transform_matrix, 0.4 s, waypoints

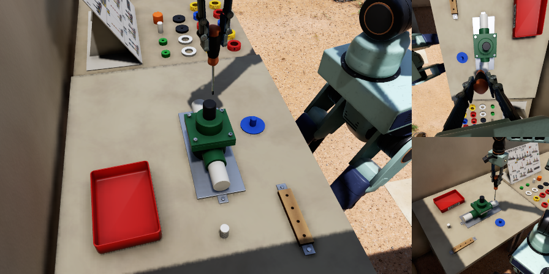R 429 -110 287, -2 -5 -100, 100 1 -2, 32. Base. Camera 726 516 717, -27 -62 -74, -92 40 1
matrix: -0.007 1.000 -0.021 0.429 0.999 0.006 -0.054 -0.110 -0.054 -0.021 -0.998 0.287; gripper: 0.032
base: 0.000 0.000 0.000

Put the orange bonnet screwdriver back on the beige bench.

matrix: 0.721 0.685 -0.102 0.436 0.684 -0.728 -0.047 -0.148 -0.107 -0.036 -0.994 0.275; gripper: 0.024
